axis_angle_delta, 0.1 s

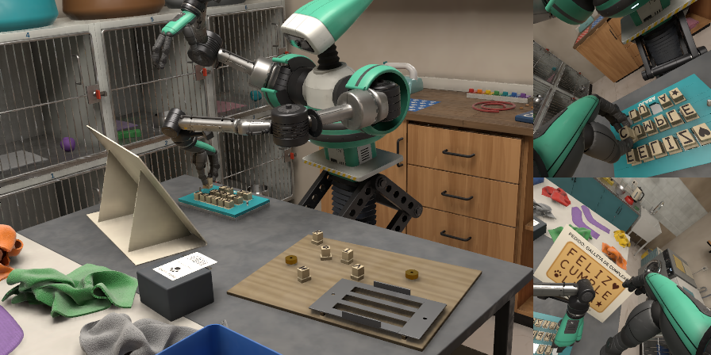R 480 -132 425, 0 0 -100, 100 0 0, 96, tips 15 -12 123, 21 106 124, 4 106 125, -13 107 122, -28 104 102. L 445 -100 79, -1 -1 -100, 92 40 -1, 15, tips 16 -31 124, 24 -61 126, 6 -62 125, -10 -43 56, -22 -42 51. Base. Camera 1272 1498 667, -52 -80 -32, -83 56 -6

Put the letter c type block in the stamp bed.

right position: -0.1 0.1 0.0
left position: -0.5 -1.8 -0.6; rotation: 0.05 -0.05 -1.00 9.0; gripper: 0.1; thumb: 0.2 -1.7 -0.5; index: -0.1 0.9 -0.3; middle: 0.0 0.7 -0.3; ring: 0.0 0.0 0.0; little: 0.0 0.0 0.0
base: 0.0 0.0 0.0
